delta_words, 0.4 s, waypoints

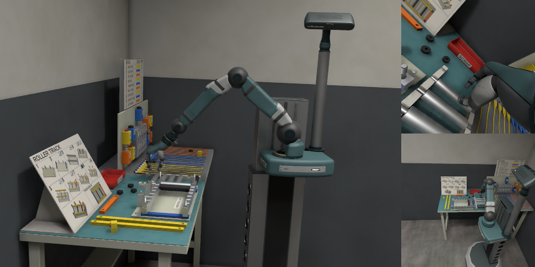R -199 554 1932, 1 100 4, -100 1 9, 13, tips 16 27 124, 15 67 126, 6 44 74. Base. Camera 628, 1 19 98, 100 -4 0

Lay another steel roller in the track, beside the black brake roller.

R down 50 tipaway 0 open 1t500500500i500500500m500500500 B500500500
